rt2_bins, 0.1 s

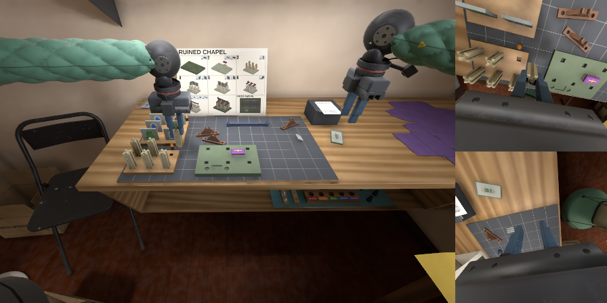R 705 -222 183, 1 -1 -100, -97 -23 0, 34. L 596 289 124, 0 0 -100, 23 -97 0, 19. Camera 143 20 462, 74 17 -65, 22 -98 0

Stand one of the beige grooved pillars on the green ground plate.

0 128 128 128 128 128 128 177 134 111 130 128 128 128 255
